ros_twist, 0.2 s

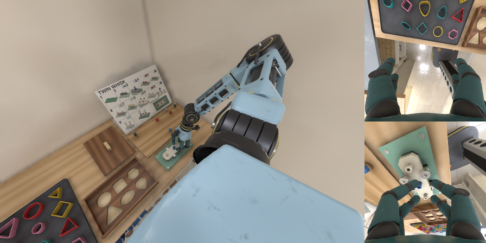R 295 -329 89, 14 27 -95, -89 46 0, 23, tips 19 -19 131, 19 20 132, -19 19 131, -19 -19 131. L 328 363 289, 0 0 -100, 0 -100 0, 112, tips 19 66 131, 19 -66 131, -19 -66 131, -19 66 131. Base. Head -56 51. Camera 95 -64 689, 35 -53 -77, -83 -56 0

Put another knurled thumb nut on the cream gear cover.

right_twist: {linear: {x: 0.000, y: -0.002, z: -0.001}, angular: {x: 0.00, y: 0.00, z: 0.00}}
right_gripper: {position: 0.022}
right_thumb: {thumb_x: 0.000, thumb_y: 0.000, thumb_z: 0.000}
right_index: {index_x: 0.000, index_y: 0.000, index_z: 0.000}
right_middle: {middle_x: 0.000, middle_y: 0.000, middle_z: 0.000}
right_ring: {ring_x: 0.000, ring_y: 0.000, ring_z: 0.000}
left_twist: {linear: {x: -0.002, y: 0.000, z: 0.001}, angular: {x: 0.00, y: 0.00, z: 0.00}}
left_gripper: {position: 0.112}
left_thumb: {thumb_x: 0.000, thumb_y: 0.000, thumb_z: 0.000}
left_index: {index_x: 0.000, index_y: 0.000, index_z: 0.000}
left_middle: {middle_x: 0.000, middle_y: 0.000, middle_z: 0.000}
left_ring: {ring_x: 0.000, ring_y: 0.000, ring_z: 0.000}
cmd_vel: {linear: {x: 0.000, y: 0.000}, angular: {z: 0.00}}
head: {pan: 0.00, tilt: 0.00}
